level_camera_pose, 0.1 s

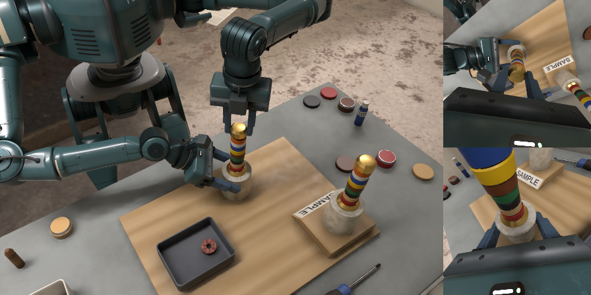R 33 715 543, 85 53 0, 0 -1 -100, 71. L 39 553 544, 0 100 0, 99 0 -17, 35. Base. Camera 784, 0 75 66, 100 0 0
R508679386585553500500499400071 L510638386500600500599500483035 B500500500

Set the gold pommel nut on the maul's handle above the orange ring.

R508679386585553500500499400062 L510638386500600500599500488000
